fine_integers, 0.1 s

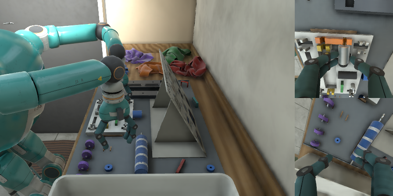R 499 -320 132, 0 -1 -100, 87 50 -1, 56, tips 0 -37 146, 12 36 146, -12 36 147. L 469 67 44, 0 -14 -99, 100 -1 0, 27, tips 0 23 146, 12 -20 145, -12 -23 146. Base. Camera 584 -901 606, 1 87 -49, 100 -2 0
49883,-31983,13229,15680,27171,-175,5571,0,-3694,14556,1152,3604,14650,-1151,3569,14675,46852,6746,4353,21550,21418,-1517,2744,0,2312,14560,1151,-2022,14544,-1151,-2262,14644,0,0,0

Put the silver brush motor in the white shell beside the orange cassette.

49888,-31981,13237,15681,27171,-177,5638,0,-3777,14526,1152,3616,14643,-1151,3556,14669,46850,6747,4554,21561,21428,-1538,3116,0,2362,14562,1152,-2575,14645,-1151,-2325,14642,-2,-1,0
